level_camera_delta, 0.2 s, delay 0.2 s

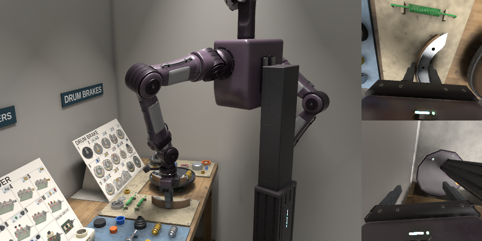R 447 775 1500, 1 100 1, 3 1 -100, 110. L -59 623 1166, 0 100 0, 19 0 98, 32. Base. Camera 1502, 0 24 97, 100 2 0

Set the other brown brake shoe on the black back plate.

R500500500500500500500 L501454506500517500490 B500500500
